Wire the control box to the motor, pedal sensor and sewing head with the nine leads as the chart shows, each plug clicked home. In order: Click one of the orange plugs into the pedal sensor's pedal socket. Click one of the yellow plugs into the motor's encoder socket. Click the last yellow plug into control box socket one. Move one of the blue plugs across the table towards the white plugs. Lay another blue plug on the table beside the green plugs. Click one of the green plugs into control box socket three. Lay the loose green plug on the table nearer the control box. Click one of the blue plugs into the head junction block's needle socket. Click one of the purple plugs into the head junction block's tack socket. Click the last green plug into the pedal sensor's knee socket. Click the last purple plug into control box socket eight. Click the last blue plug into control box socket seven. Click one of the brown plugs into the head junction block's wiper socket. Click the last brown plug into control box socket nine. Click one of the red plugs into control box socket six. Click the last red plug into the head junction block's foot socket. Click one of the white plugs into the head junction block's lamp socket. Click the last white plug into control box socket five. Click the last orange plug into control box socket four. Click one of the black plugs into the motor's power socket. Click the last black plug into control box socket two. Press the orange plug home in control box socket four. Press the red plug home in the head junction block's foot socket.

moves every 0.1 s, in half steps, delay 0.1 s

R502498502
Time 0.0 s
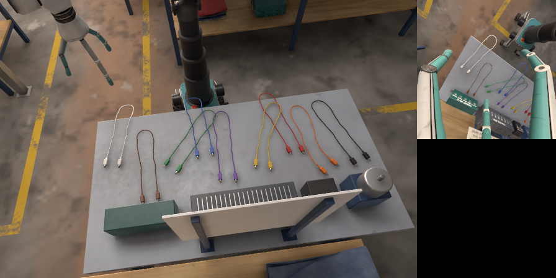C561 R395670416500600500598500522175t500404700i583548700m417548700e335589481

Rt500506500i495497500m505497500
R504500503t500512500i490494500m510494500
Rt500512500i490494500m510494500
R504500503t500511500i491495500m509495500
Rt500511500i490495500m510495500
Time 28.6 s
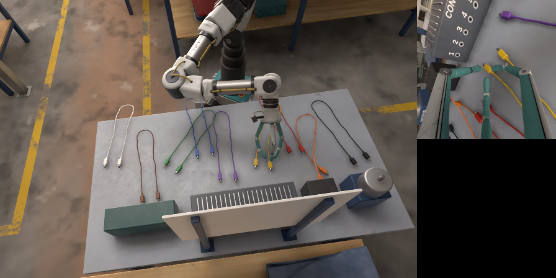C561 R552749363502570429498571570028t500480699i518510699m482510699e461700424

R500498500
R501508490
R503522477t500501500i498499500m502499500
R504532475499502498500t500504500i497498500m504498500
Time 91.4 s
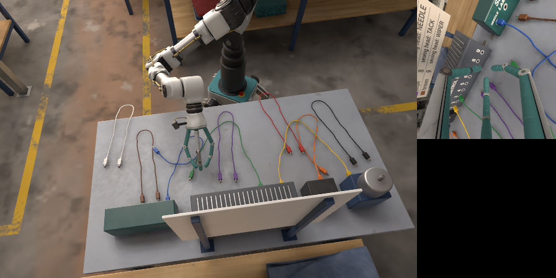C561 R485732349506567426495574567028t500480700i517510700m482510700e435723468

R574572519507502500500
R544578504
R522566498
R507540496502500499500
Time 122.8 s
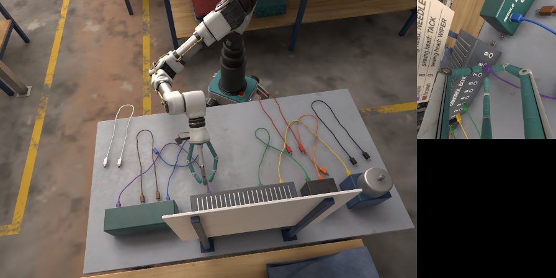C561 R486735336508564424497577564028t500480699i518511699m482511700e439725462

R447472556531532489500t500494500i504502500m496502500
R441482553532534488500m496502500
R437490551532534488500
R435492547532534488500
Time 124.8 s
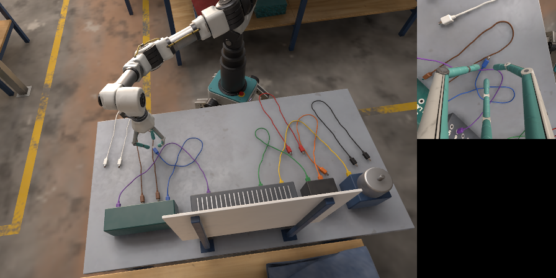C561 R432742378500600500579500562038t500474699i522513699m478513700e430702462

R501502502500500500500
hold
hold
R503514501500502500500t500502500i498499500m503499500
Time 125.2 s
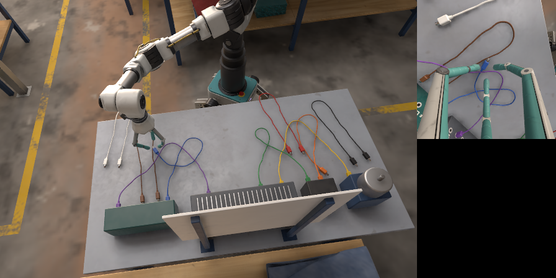C561 R432743378500600500579500562038t500474699i522513699m478513700e430703463

R503530501500504500500m503498499
R503544501t500508498i490494497m511494497
R501548502500504500500t500503500i498499500m501499500
R502546503t500506499i493496498m507496498
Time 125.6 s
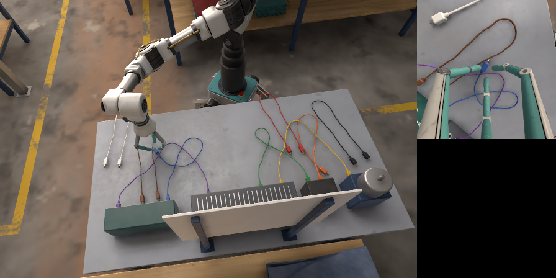C561 R432749378500600500580500560025t500480698i516509698m485509698e430704464

R502540503t500498502i503502502m496502502
R501524502t500498501
R501510502498500501500
hold
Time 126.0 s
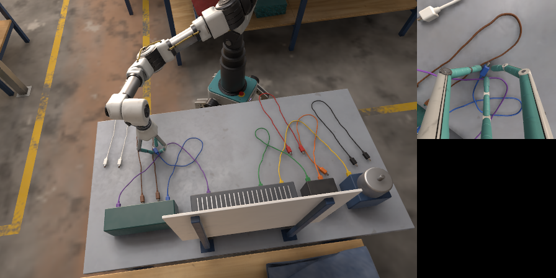C561 R432755378500600500580500559028t500479700i518510699m483510699e430708465

Rt500503500i498498500m502499500
Rt500505500i496497500m504498500
Rt500505500i496497500m504498500
Rt500505500i495498500m504498500
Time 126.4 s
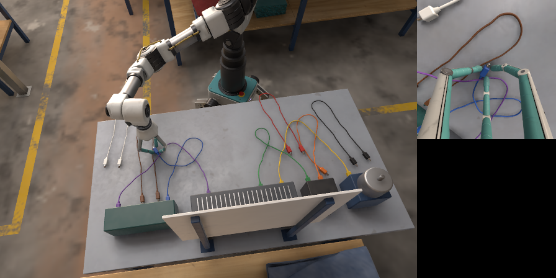C561 R432756378500600500580500559023t500482700i515509700m485509699e430708465

Rt500501500i499500500m504498500
Rm504497500
Rt500506498i493495497m506496498
Rt500514496i484490494m514491494
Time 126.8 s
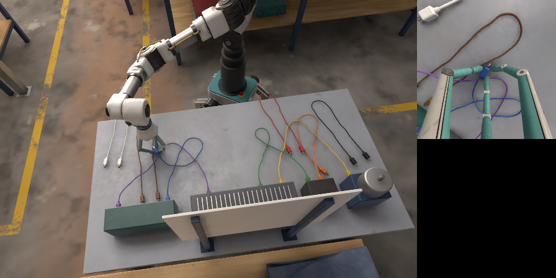C561 R432756378500600500580500559020t500482700i514509700m488507700e430708465

Rt500521492i476485489m522487489
Rt500522492i478485490m520486490
Rt500515495i490490495m509491495
Rt500515495
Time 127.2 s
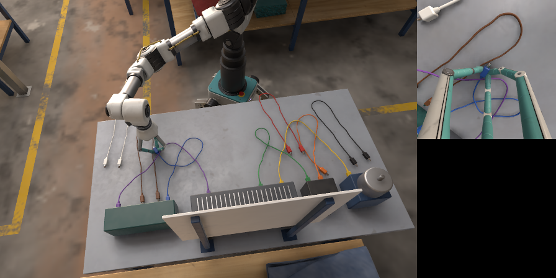C561 R432756378500600500580500559009t500485699i505507697m496507697e430708465

hold
hold
R502476503
R503454505500498500500
R509436511500490500500e496478486
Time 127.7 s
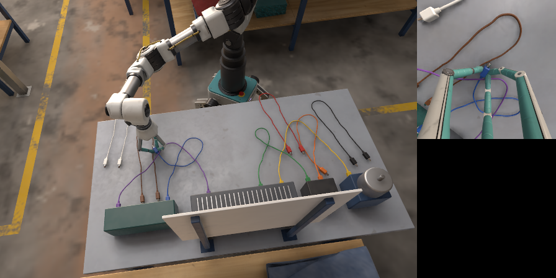C561 R432754378500600500580500559009t500485699i505507697m495507697e430708465

R516430519500478500500e498478489
R525438527500466500500
R530448536500460500500
R534462542500456500500
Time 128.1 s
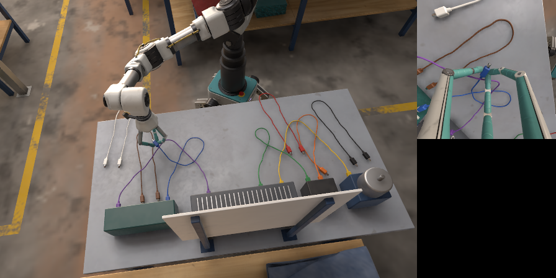C561 R435743381500600500571501570009t500485699i505507697m495507697e429704465

R539472542502454499500
R541480543502454499500e491490519
R547484540502454499500e491488517
R552486537500454500500e492486514
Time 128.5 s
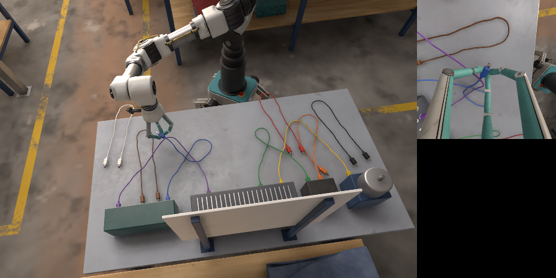C561 R442739388500600500550500587009t500485699i505507697m495507697e427703469

R555488530500454500500
R557490522500454500500
R560492516502454499500
R563496509502454499500
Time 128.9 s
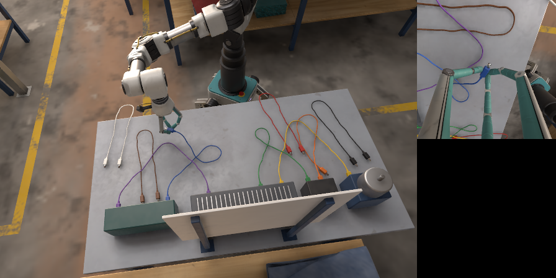C561 R451737393499600499524501597009t500485699i505507697m495507697e426701472

R565498504502454499500
R563498500501454497500
R562498496501454497500
R560500492499454498500
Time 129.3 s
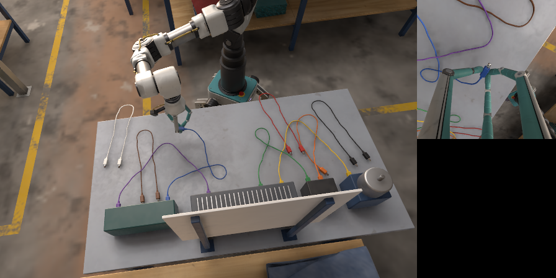C561 R462737394500600500496500600009t500485699i505507697m495507697e427700469

R561502490500454500500
R561502485500454500500
R559500482499454498500
R559502477499454498500
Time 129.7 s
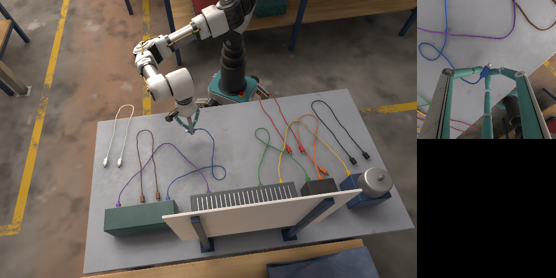C561 R472738391500600500469500595009t500485699i505507697m495507697e429699463

R555502475499454498500
R552504470500456500500
R550506466500456500500e530502448
R547506461500454500500e534516447
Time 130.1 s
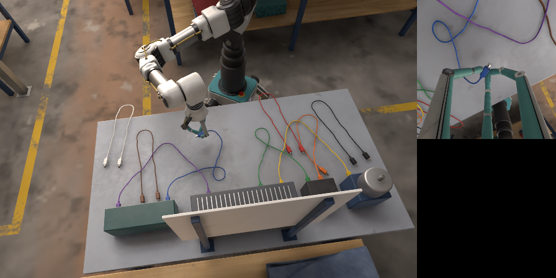C561 R482739386500600500444500583009t500485699i505507697m495507697e432697455

R543506459497454499500
R541504455497454499500
R539506456498454501500
R536508455498454501500e533494453
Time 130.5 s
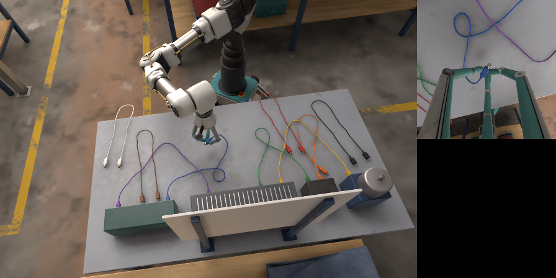C561 R490740378500600500424500564009t500485699i505507697m495507697e438699447

R535512456500454500500
R535516456499454498500
R534522459499456498500
R532536463497460499500
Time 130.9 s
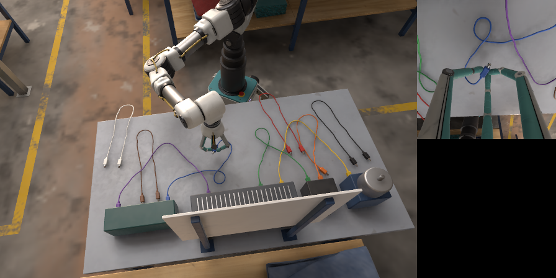C561 R496743370500600500409500541009t500485699i505507697m495507697e443697439

R527548468497466499500
R520556479498478501500
R510554489e517536493
R503536498
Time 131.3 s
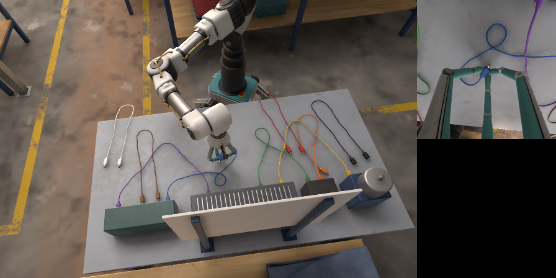C561 R500752364499600500403499523009t500485699i505507697m495507697e447696435

R500516500499500498500
hold
hold
hold
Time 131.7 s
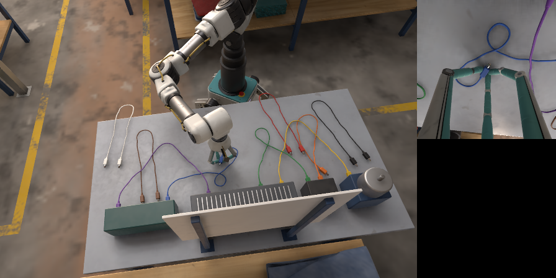C561 R501756364500600500403500523009t500485699i505507697m495507697e448701435

R499482519
R501468537
R505458564
R512460583500498500500
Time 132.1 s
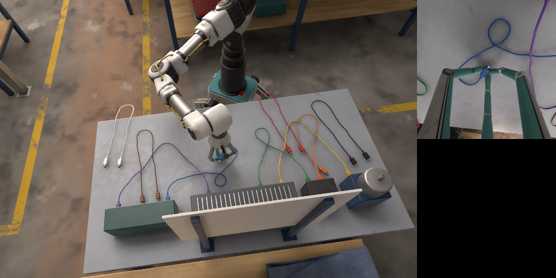C561 R501753367500600500403500523009t500485699i505507697m495507697e447701436

R518472598500496500500
R522482605503494501500t500516495i489489495m511489495
R523488607503494501500t500518494i487488493m513488493
R522490608503494501500t500520493i485486492m516487492
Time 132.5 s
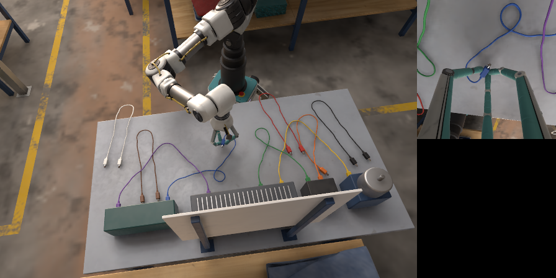C561 R504748384500600499402500521009t500485699i505507697m495507697e443704442

R512492607502494499500t500521492i483486491m517486491
R498494608502494499500
R481494606502494499500
R471496601
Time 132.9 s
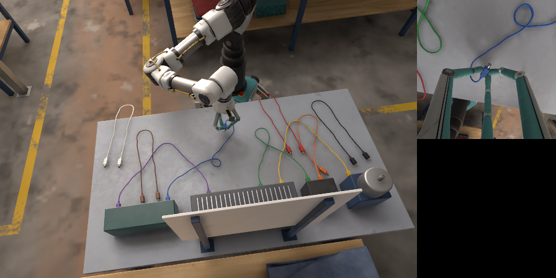C561 R505748402500600499401500517009t500485699i504508697m496507697e439708449

R462498573502494499500e470516567
R459500536t500514495i491489495m509490495e473502553
R467500480503494501500e488490514
R480502435503494501500
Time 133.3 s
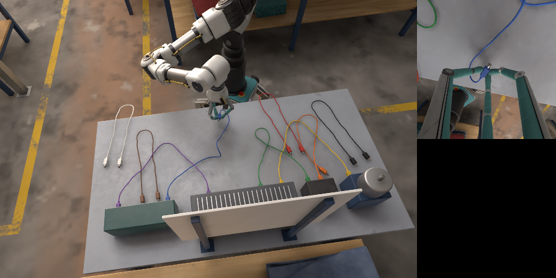C561 R499747413500600499401500514009t500485699i505507697m495507697e434712460

R493500405501494502500
R499500396500494500500
R506500396498494501500
R515500396498494501500
